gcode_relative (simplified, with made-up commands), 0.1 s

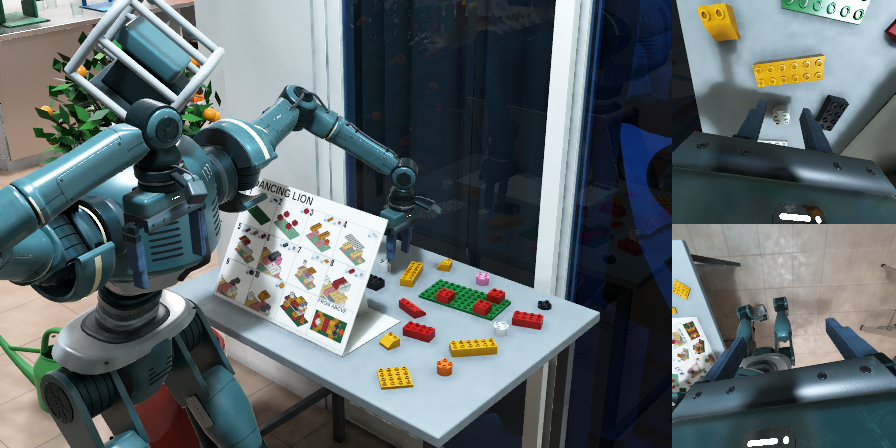R 279 -198 436, 0 0 -100, 1 -100 0, 110. L 160 669 62, -8 1 -100, -13 -99 0, 47. Base. Camera 1107 -982 988, -52 75 -41, 83 55 -3

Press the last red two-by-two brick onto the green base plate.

T2 G91 G1 X-22.6 Y9.2 Z0.1 A-0.1 B1.0 C-0.5 S47.3
